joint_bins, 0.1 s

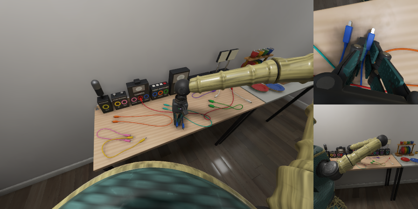R joints 116 39 59 127 -72 -69 -102, 527 -91 872, -17 0 -99, 1 100 0, 10. Torso joints 566. Base. Head 5 46. Camera 131 6 1416, 70 6 -72, 8 -100 0

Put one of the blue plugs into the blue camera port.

132 129 131 128 133 125 130 0 128 128 128 128 128 128
